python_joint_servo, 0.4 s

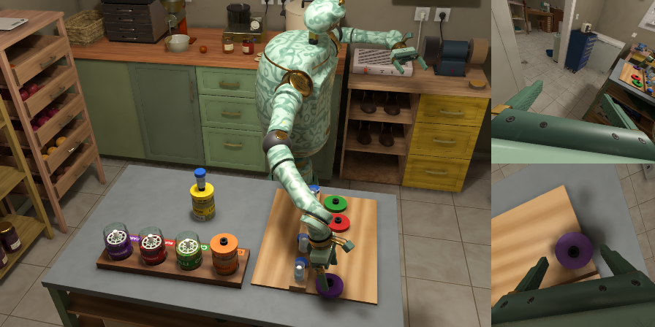R joints 56 83 -69 45 131 -74 155, 360 -752 68, 25 -1 -97, 2 -100 1, 98. L joints -44 73 52 114 -57 54 -76, 433 375 266, 61 -72 -34, -76 -65 1, 110. Torso joints 340. Base. Camera 527 -1673 1125, -34 74 -58, 92 40 -3
right.servo_j([0.979, 1.456, -1.202, 0.790, 2.293, -1.285, 2.704])
right.gripper.move(0.098)
left.servo_j([-0.771, 1.270, 0.907, 1.987, -0.996, 0.937, -1.335])
left.gripper.move(0.110)
torso.move(0.340)
base.move(0.000, 0.000, 0.000)

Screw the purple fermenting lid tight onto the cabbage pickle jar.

right.servo_j([0.922, 1.377, -1.202, 0.677, 2.340, -1.229, 2.606])
